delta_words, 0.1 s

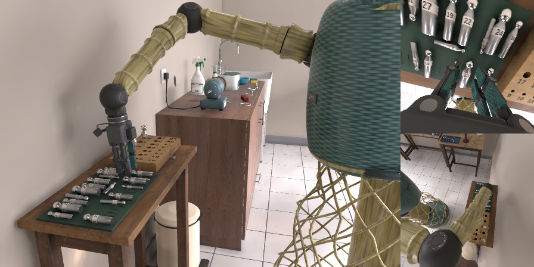R -246 438 1001, 10 99 -2, 23 -1 97, 31. Camera 510, 0 31 95, 100 0 0

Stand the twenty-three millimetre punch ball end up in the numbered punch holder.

R right 2 down 6 away 1 tipleft 1
